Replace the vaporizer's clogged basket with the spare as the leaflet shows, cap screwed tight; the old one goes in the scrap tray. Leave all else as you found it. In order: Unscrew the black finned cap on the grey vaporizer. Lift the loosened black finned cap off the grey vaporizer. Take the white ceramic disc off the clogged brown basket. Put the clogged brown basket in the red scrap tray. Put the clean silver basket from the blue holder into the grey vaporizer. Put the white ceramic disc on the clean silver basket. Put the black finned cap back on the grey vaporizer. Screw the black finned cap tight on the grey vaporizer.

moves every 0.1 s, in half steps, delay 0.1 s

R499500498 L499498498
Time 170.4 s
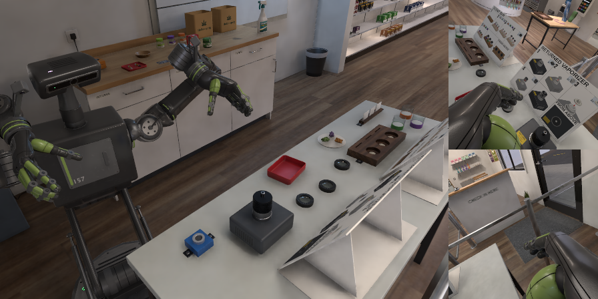C533 R410602389582557499498500400096t515488623i521606624m504606625r487607622l472604602e323606365 L503598449519560422406487468096t515512623i521394624m504394625r487393622l472396602e481603544

hold
Ri501500500r500489501l500498501
Ri502500500m501500500r500458494l502476507
Ri502500500m502500500r502437467l506446496
Rr503450448l507439468
Rl505462455
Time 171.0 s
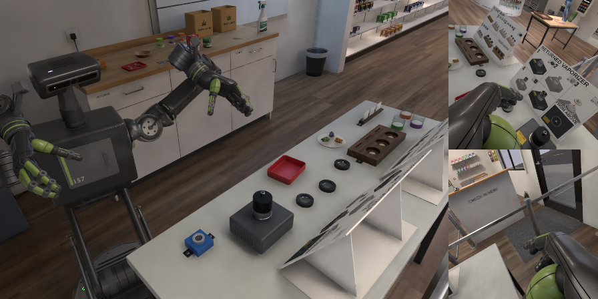C533 R410603389582557499498500400096t515488623i523605624m505606625r488562613l474576609e323606365 L503598449519560422406487468096t515512623i521394624m504394625r487393622l472396602e481603544

Rl501489465
Rl500500486
Rr500501495l501500495
Rl501501497 Lm500502500
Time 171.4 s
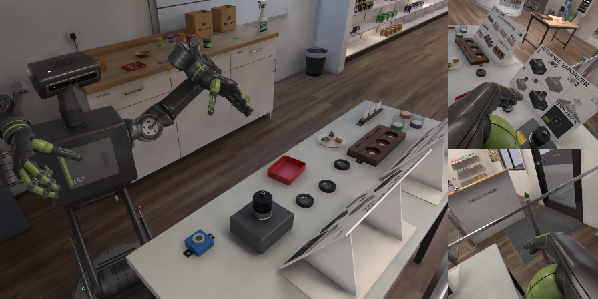C533 R410603389582557499498500400096t515488623i523606624m506606625r490539571l478538563e323606365 L503598449519560422406487468096t515512623i521394624m504394625r487393622l472396602e481603544

Rl500501497 Li498500500m500519499r500511501l500502501
Rl500501499 Li496500500m500544485r500542494l502524507
Li495500500m501555462r502563467l506554496
Lm502540457r503550448l507561468
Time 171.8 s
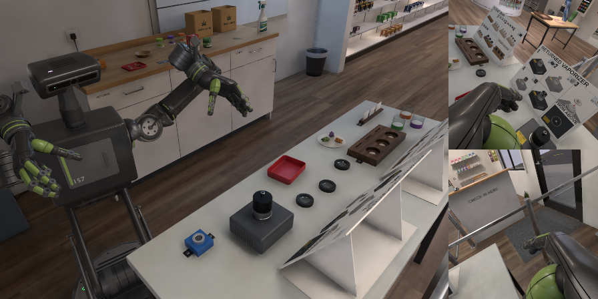C533 R410603389582557499498500400096t515488623i523606624m506606625r490540566l479539560e323606365 L503598449519560422406487468091t515512623i519394624m504417622r487410622l472403606e481603544

Li498500500m502517469l505538455
Lm501504488l501511465
Lm500501494l500500486
Lm500500496r500500498l501500496
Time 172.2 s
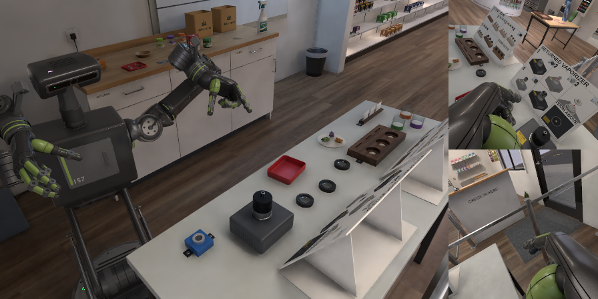C533 R410603389582557499498500400096t515488623i523606624m506606625r490541566l479539560e323606365 L503598449519560422406487468071t515512623i516395624m506456579r490460571l479462566e481603544

R497494499 L499496498r500499496l501499497
R497486499e500488500 L497486499m500500498l500499497e500488500
R499474498e500474500 L497474499r500500498e500474500
R499464498e500464500 L499462498r500500499e500464500
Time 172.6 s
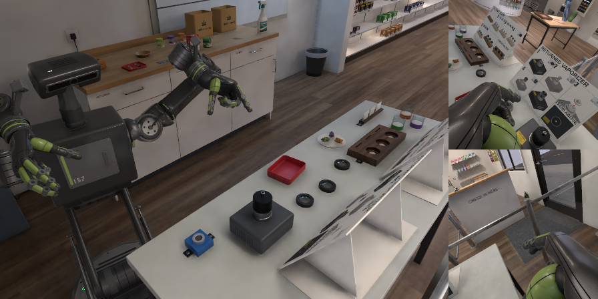C533 R410600389582557499498500400096t515488623i523606624m506606625r490541566l479539560e323603365 L503596450518560422406487468072t515512623i515394624m506456574r490460567l479461560e480600544

R499456498e501458502 L499454498e497456499
R499448498e501454502 L499448498e496450500
R499448498e501454502 L499448498e497452499
R497458499e500460500 L497458499e502460499
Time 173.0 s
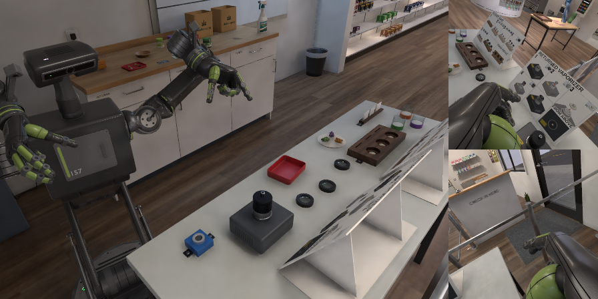C533 R410592389582557499498500400096t515488623i523606624m506606625r490541566l479539560e323596366 L503588449519560422406487468072t515512623i515394624m506457574r490460566l479461560e480593544

R497462499e499462498 L497462499e502462499
R499460498e500460500 L499458498e500460500
R499458498e500460500 L499456498e500458500
R499456498e500458500 L497456499e500458500
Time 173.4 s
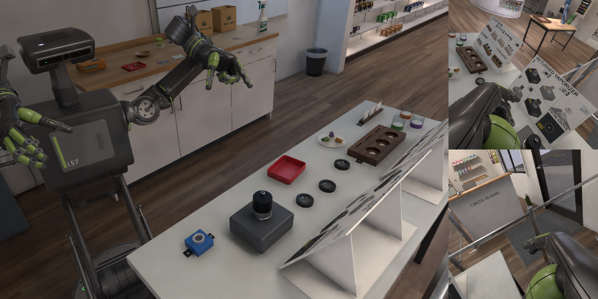C533 R410582389582557499498500400096t515488623i523606624m506606625r490541566l479539560e323587366 L503579449519560422406487468072t515512623i515394624m506457574r490460566l479461560e480584544

R497458499e500458500 L497456499e500458500
R497458499e500458500 L497458499e502460499
R497458499e500458500 L499458498e502458499
R499454498e500456500 L499454498e500456500
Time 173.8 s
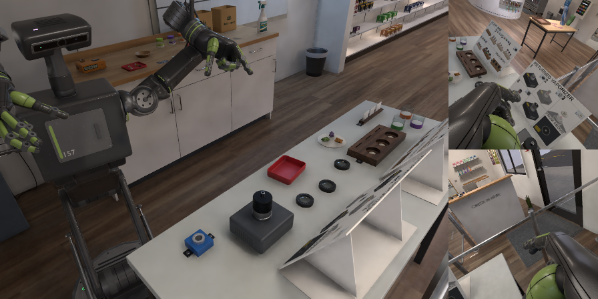C533 R410573389582557499498500400096t515488623i523606624m506606625r490541566l479539560e323578366 L503569449519560422406487468072t515512623i515394624m506457574r490460566l479461560e480574544

R497456499e500458500 L497454499e500456500
R497458499e500458500 L497456499e500458500
R497462499e499460498 L497462499e503462501
R497472499e499466498 L497472499e507470500
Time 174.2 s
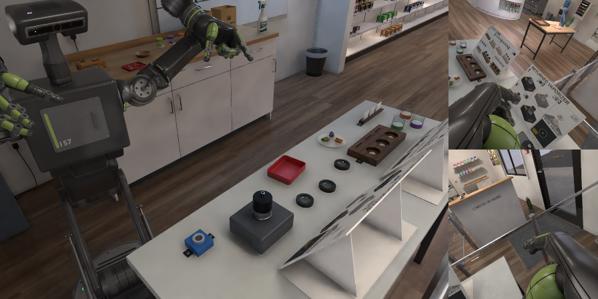C533 R410564389582557499498500400096t515488623i523606624m506606625r490541566l479539560e323568366 L503560449518560422406487468072t515512623i515394624m506457574r490460566l479461560e480565544

R498484501e499480498 L497484499
hold
hold
R496496500
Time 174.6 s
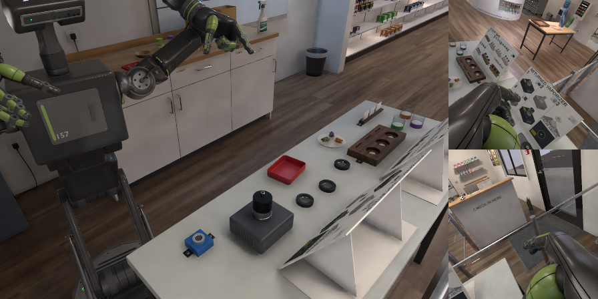C533 R410560389582557499498500400096t515488623i523606624m506606625r490541566l479539560e323564365 L503556449518560422406487468072t515512623i515394624m506457574r490460566l479461560e481561544

hold
hold
B501502501
B503508503
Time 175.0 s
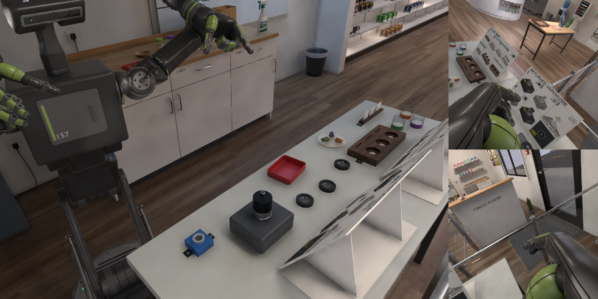C533 R410560389582557499498500400096t515488623i523606624m506606625r490541566l479539560e323564365 L503556449519560422406487468072t515512623i515394624m506457574r490460566l479461560e481561544

B505517507
B508527510
B511535514
B513543517
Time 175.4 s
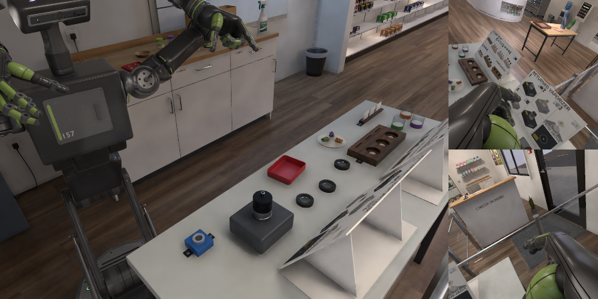C533 R417560391582557500500500400096t515488623i523606624m506606625r490541566l479539560e332564366 L508556453520560423407488466072t515512623i515394624m506457574r490460566l479461560e486561548

B514549519
B515553520
B516556522
B517557523
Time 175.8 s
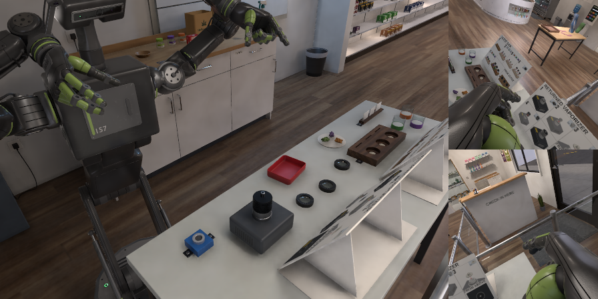C533 R444560400582557505506500400096t515488623i523606624m506606625r490541566l479539560e358564370 L532556467524560424409487461072t515512623i515394624m506457574r490460566l479461560e503561560

B517559523
B517557522
B516554521
B515550520
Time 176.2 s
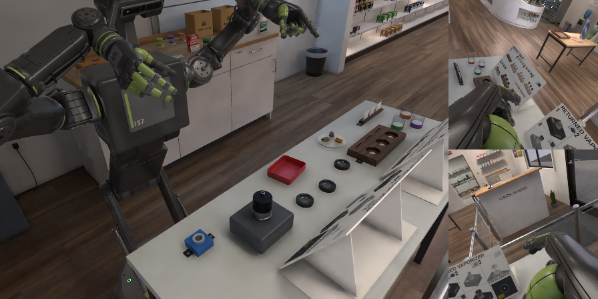C533 R478560414581557511513500401096t515488623i523606624m506606625r490541566l479539560e399564378 L561556488530560426412487454072t515512623i515394624m506457574r490460566l479461560e526561580

B513544517
B511538515
B509529512
B507521509
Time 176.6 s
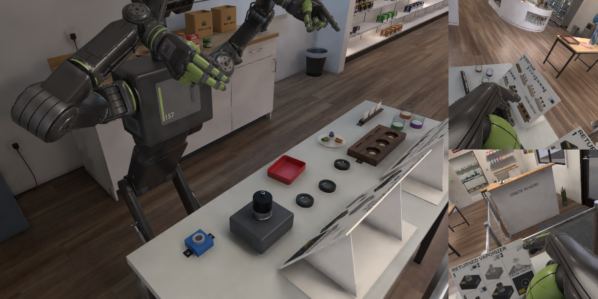C533 R498560424581557515518500402096t515488623i523606624m506606625r490541566l479539560e416564383 L577556501533560427414487450072t515512623i515394624m506457574r490460566l479461560e536560590

B504512505
hold
hold
hold
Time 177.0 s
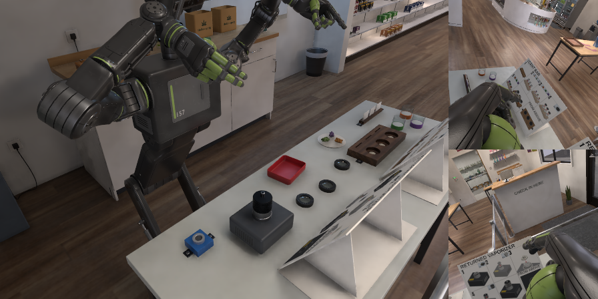C533 R505560427580557516520500402096t515488623i523606624m506606625r490541566l479539560e423564385 L583556506535560428415487448072t515512623i515394624m506457574r490460566l479461560e540560594

hold
hold
hold
hold
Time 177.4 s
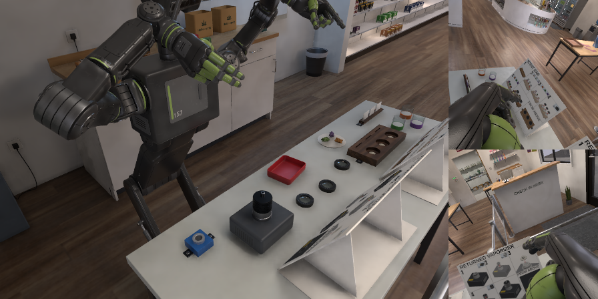C533 R504560427580557516520500402096t515488623i523606624m506606625r490541566l479539560e424564386 L582556506535560428415487448072t515512623i515394624m506457574r490460566l479461560e540561594

hold
hold
R500512496520506498500t500509501i500488501m500491500e485496502 L513514495496500500500t500491502i500508502
R508526493539516495500t500512501i500485501m500488500e487502498 L535534488489502502500t500488501i500511501
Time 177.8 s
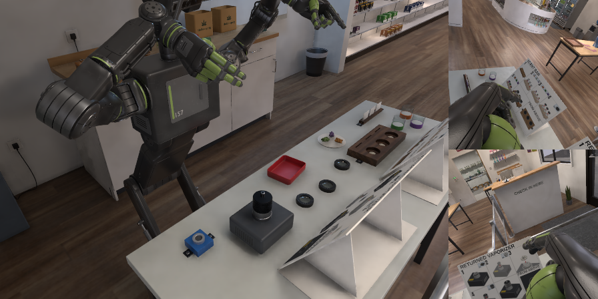C533 R505560427581557517519502402096t515488623i523605624m506606625r490541566l479539560e423563386 L582556506535560428415487448071t515512623i515395624m506457574r490460566l479461560e541562594

R514540489561526494500t500513501m500488500e502522492 L555558474483506503500t500487501i500513501
R521552488578534493500t500505500m500495500e513536487 L562576463480510502500t500491498i500510497
R521558485584542496500m501500500 L556590450484512500500t500496499
R518558487581546498500t500506500i500497500m500497500r500500499l500500499 L541590440487516498500t500497497
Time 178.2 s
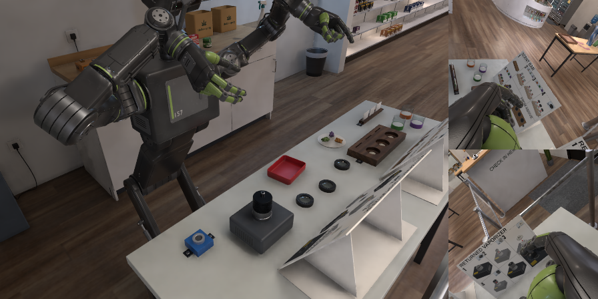C533 R508568426586545523503542409076t515501624i523591625m506593625r490541566l479539560e424568384 L592568501530552420413480454049t515498624i515410625m506457574r490460566l479461560e551577592

R513558487579550499500t500501500i501500500m501500500r500499500 L524586435490520499500t500496501i500503501r500500499
R512556488578554502500t500506500i500498500m500497500r500500499 L508584428492522498500t499500500i500499500e521584469
R511554491575556504500t500499500i500502500r500500501 L496582423494524494500t499500499e510560478
R512554493574560507500l500500501 L486580422496526493500
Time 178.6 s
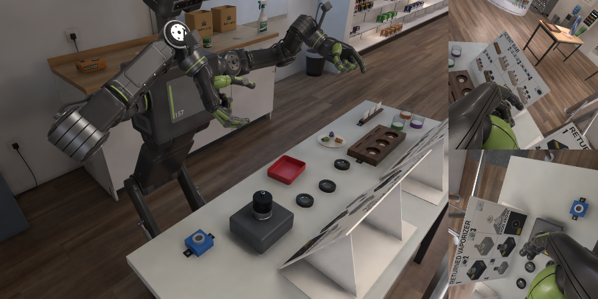C533 R513582422594533510474588461070t515505624i524589625m507592625r490540566l479539559e429578382 L599590484517545412407478471044t515494624i515413623m506457574r490460566l479461560e560604583

R515554493570562512500 L476574421497528495500t498500498
R515554493568564513500 L468570419497530495500t498500499r500500501
R514554492565564515500r500500499 L459566420498532492500
R512552493564566518500 L448566421499534491500
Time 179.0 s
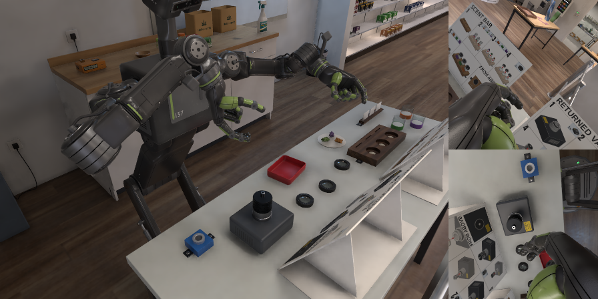C533 R517595420590542485462589526072t515503624i523591625m506591625r490540567l479539560e433585381 L593607466498542409402481493045t513494621i515412623m506457574r490460566l479461560e562618575

R512550493561568520500 L442560427499534491500
R513548495558568523500e514522501 L436558431499534491500
R513548495558568526500 L430558434501536490500
R515550493556570527500 L424558439501538490500
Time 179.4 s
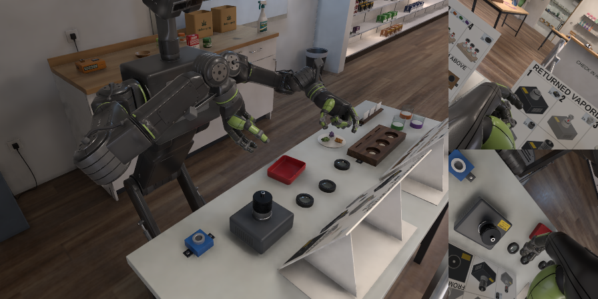C533 R519606418572563470474563573072t515503624i523591625m506591625r490540566l479539560e436589382 L581619452480543412402487516045t513494621i515411623m506457574r490460566l479461560e562627568

R516550492554570528500 L420556445501540490500
R515548491552570532500 L417556452503540489500e498520473
R515548491551572535500 L411556460502542487500
R515546491548570534500 L411556467503542489500
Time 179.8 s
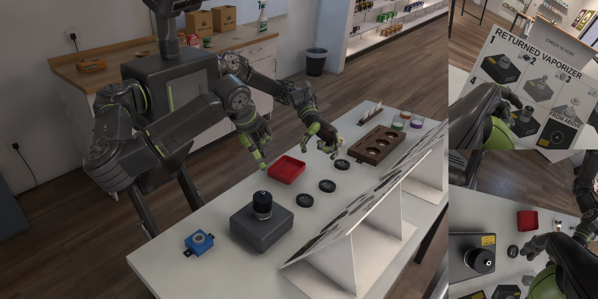C533 R522618416537589473511525596072t515503624i523591625m506591625r490540566l479539560e439595382 L563633439458546422410494544045t513494621i515411623m506457574r490460566l479461560e561634561

R512544493543562533500 L419552478505540490500
R510534494534552526500 L433542486504534491500
R507522496523534519500 L455528494503522493500
R503512498513520511500 L473516498502512496500
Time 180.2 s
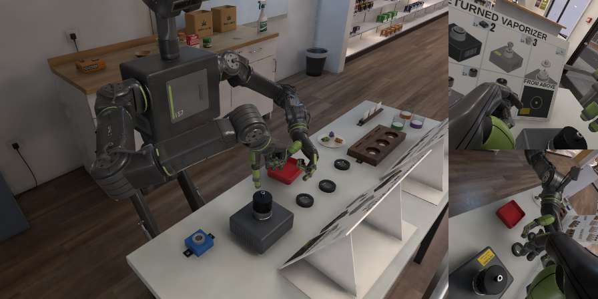C533 R524628415505600494552502586072t515503624i523591625m506591625r490540566l479539560e441600383 L545644434441552438427500568045t513494621i515411623m506457574r490460566l479461560e561636556

L487506501502506499500
R497500499500502500500
hold
hold
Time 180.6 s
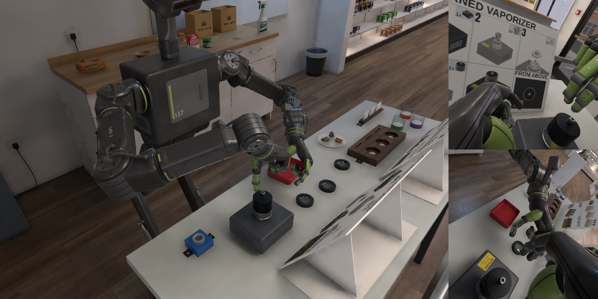C533 R525630415500600500559500581072t515503624i523591625m506591625r490540566l479539560e441601383 L541647434439553442431500573045t513494621i515411623m506457574r490460566l479461560e561637555

hold
hold
R497496502
R495494503 L496496500
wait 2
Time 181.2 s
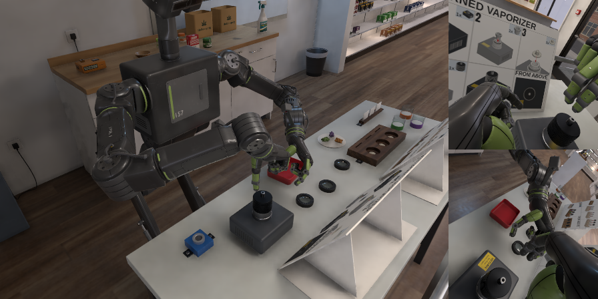C533 R525630415500600500559500581072t515503624i523591625m506591625r490540566l479539560e441601383 L541646434439553442431500573045t513494621i515411623m506457574r490460566l479461560e561637555

hold
R494532506t500503500i500498500m500498500l500500499 L486522488
R491566508t500508500i500496500m500496499r500500498l500500498 L471548475
R491580505t500503500i500498500m500499500r499500500l501500500 L465558469
R495578503t500498500r500500501l500500501 L469554472
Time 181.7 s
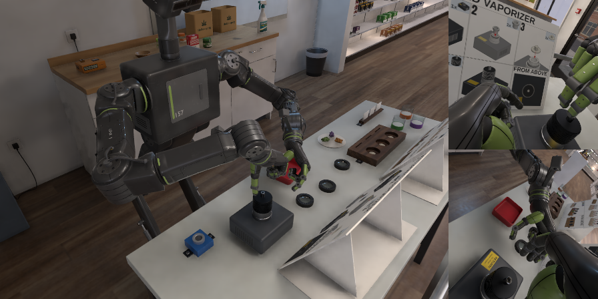C533 R524637416500600500559500581067t515506624i523589625m506589625r490540565l478539559e440605383 L539652432438553442431500573045t513494621i515411623m506457574r490460566l479461560e559641553

R497558502i500501500l500500501 L481542484
R498534501 L492530495
R499516503 L498522501
R499510503 L499520503
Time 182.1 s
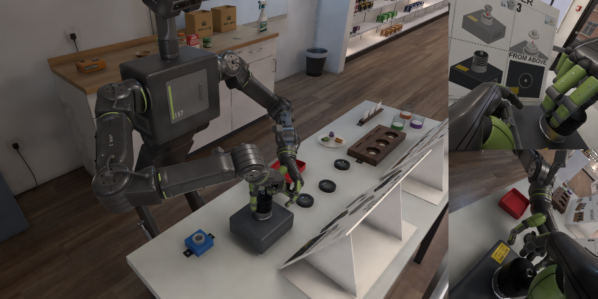C533 R524650416500600500559500581069t515505624i523589625m506589625r490540566l478539560e438611384 L534661427438553442431500573045t513494621i515411623m506457574r490460566l479461560e554647549

L499512503
L498504501
Lt499500500
hold
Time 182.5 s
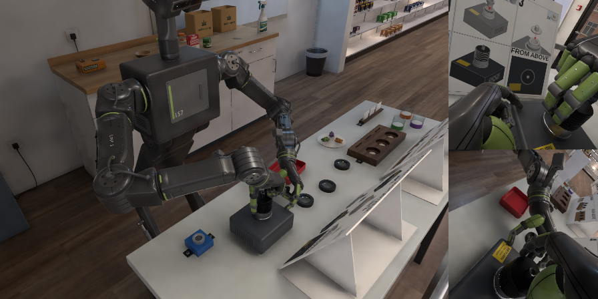C533 R524651416500600500559500581069t515505624i523589625m506589625r490540566l478539560e438612384 L535664428438553442431500573045t514494621i515411623m506457574r490460566l479461560e553648550

hold
L498500501
L498502501
L497504499t498501500
L497506499
Lt497500499
Li499500499
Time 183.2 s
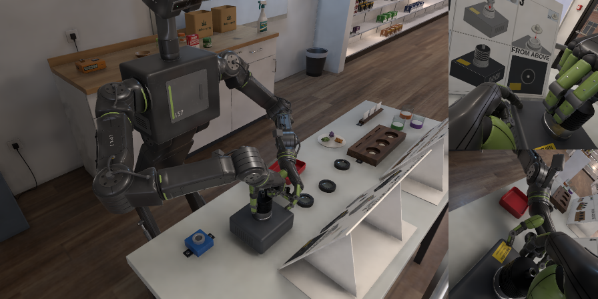C533 R524651416500600500559500581069t515505624i523589625m506589625r490540566l478539560e438612384 L535665427438553442431500573045t516495621i516412623m506457574r490460566l479461560e553648549

Lt496498499
Lt495497499
Rt500506500i500494500m500494500 Lt496496500i499501500
R498498501500498500500t500512500i500488500m500488500 L498504501t496496500
R498498501500496500500i500488500m500488500 L498506501t496496500
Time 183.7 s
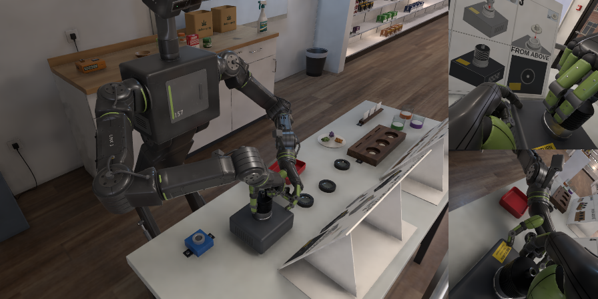C533 R524651416500600500559500581063t515508625i523585625m506586625r490540566l478539560e438612384 L534665427438553442431500573044t515493620i515411622m506457574r490460566l479461560e553648549

R498498501500496500500t500511500i500489500m500489500 Li499502500
R498498501500488500500t500499500i501500500m500499500 Lt495497499
R497498499500448500500t501514498i499494499m500494498r500500498l501500499 Lt494498499i498502500
R497498499500404500500t502530493i499486497m500487495r500500497l501500497
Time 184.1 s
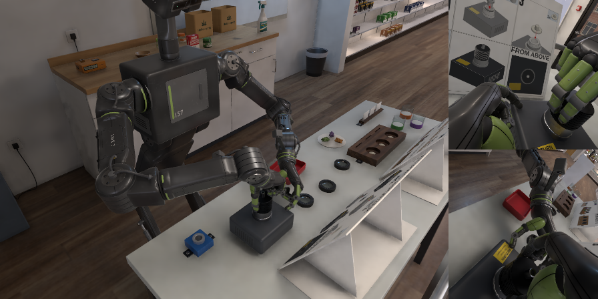C533 R524651416500600500550500586050t516514625i524578626m506579626r490540566l478539560e439612384 L535665427438553442431500573041t516490620i516411622m506457574r490460566l479461560e553648549

R500498500500386500500t503540487i498479495m500480493
R500498500500382500500t499537488r500500497l501500497
R499498503500380500500t495539487i498477495m500478493r500500497l501500497e601456552
R499496503500380500500r500500497e589424552
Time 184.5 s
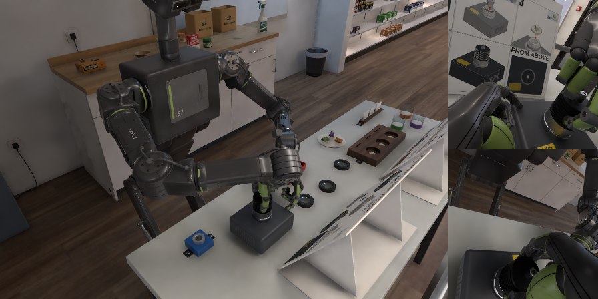C533 R524652416500600500469500595045t521517624i524577625m506577625r490540562l479539556e458609392 L535665427438553441431500573041t515490620i515412622m506457574r490460566l479461560e553648549

R499496503500380500500t496539487i498479495r500500497l500500498e582410556 Le499502498
R501496502500380500500t496537488i498481496m500481494r500500497l500500498e568410559 Le499502498
R500496504500380500500t496533490i498483497m500482495e550430552
R499496503500380500500t496530492i498485497m499483496r499501498l500501498 Li499502500
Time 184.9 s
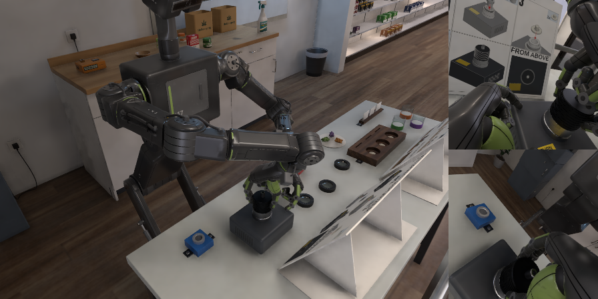C533 R524651415501600500406501535045t517517625i524576625m507577625r491540559l479539553e475591403 L535665427438553441431500573041t515490620i515412622m506457574r490460566l479461560e553648549

R498498504500380500500t496528493i498486498m499484496
R496498505500382500500t497527493i498487497m499485496
R496498505500380500500t497525494i499488498m500486496r500501499l500501499 Lt495499500
R496498505500380500500t496524495i499489498
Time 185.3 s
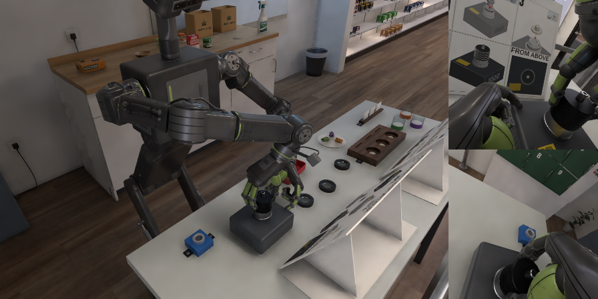C533 R524651415501600500414501449045t516516624i524575625m506577625r490541557l479540552e478583407 L535665427438553441431500573041t515490620i515412622m506457574r490460566l479461560e553648549

R496498505500380500500t496526494r500501499l500501499
R495498503500378500500t497528493i498488497m499485496r500502499
R492498502500380500500t498529493i498487498l500501500
R491498501502380499500t499531492i498486497m499484495 Lt495500500i498501501
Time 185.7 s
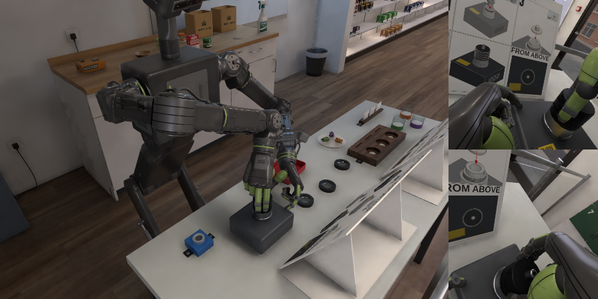C533 R525651416500600500486500401045t515516624i525575625m507577625r490542556l478541551e471575402 L535665427438553441431500573040t515490620i515412622m506457574r490460566l479461560e553648549

R491498501502380499500t499533491m500483495
R491500501502380499500
R492500498502382499500t499532491 Lt495501500i498501500
R492500498502390499500t499532492
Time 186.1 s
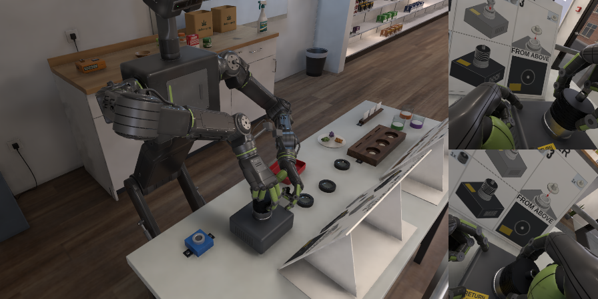C533 R524651416500600500569500428045t515516624i525575625m507577625r490543556l478542551e454571392 L535665427439553441431501572040t515489620i515412623m506457574r490460566l479461560e553648549

R493498497501430497500 Lt496502500i499501499
Li499501499
Rt499530492m499484495
R495500496500500500500
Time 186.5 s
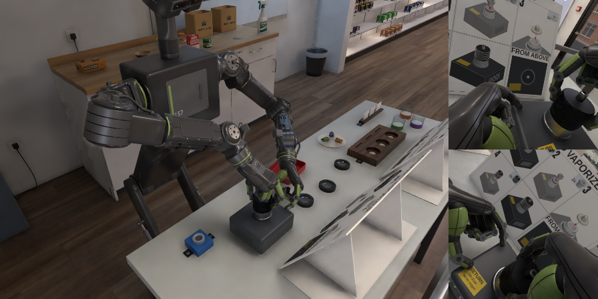C533 R524651417500600500592500462045t515516624i525575625m507577625r490543556l478542551e442571386 L535665427438553441431500573040t515490620i515412622m506457574r490460566l479461560e553648549

Rt499529493i497487498m499485496
Rt499522495i498490498m499489497 Li499500500
R492500495502502499500t499508499i499497499m500496499 Lt495502500
R492500495502512499500t500499500i500501500m500501500
R495500496501554502500t500497500i500503500m500503500e540494516
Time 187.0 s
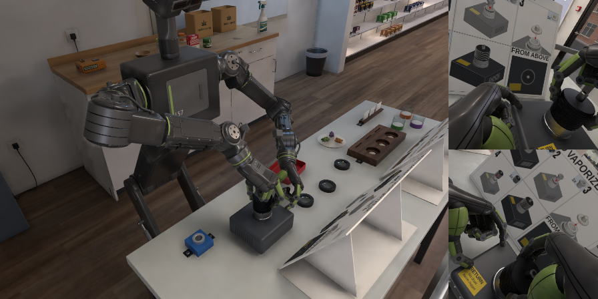C533 R524651417500600500593500462046t516515624i525576625m507578625r490543556l478542551e442571386 L535665427438553441431500573040t515490620i515413622m506457574r490460566l479461560e553648549

R496500498501596502500t499495500i500504500m500504500
R498498501500616500500t499490500i499510500m500510500r500498504l501498502 Li499499500
R498498504499618498500i499508500m499506500r500499504l500499503 Lt495502499
R498498504498620501500t500497500r500498507l501498505e586514551
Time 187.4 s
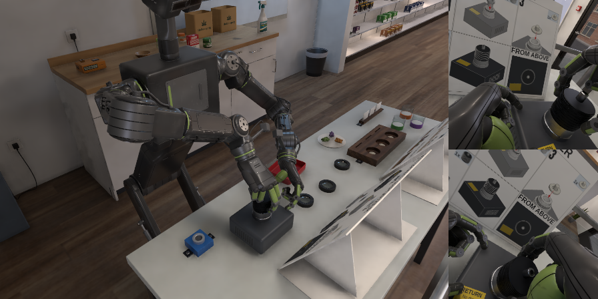C533 R524651415500600501555501416058t515509624i525582625m507583625r490542557l478541551e455572392 L535665427439553442431500573041t515490620i515413622m506457574r490460566l479461560e553648549

R497498502498620501500t500501500
R498498504500620500500t500502500r500500503l500500502 Lt496500499
R497500502500618500500r500500502l500500502e550532537
R497500499498618501500t500501500r500500502e545518541 Li499498500
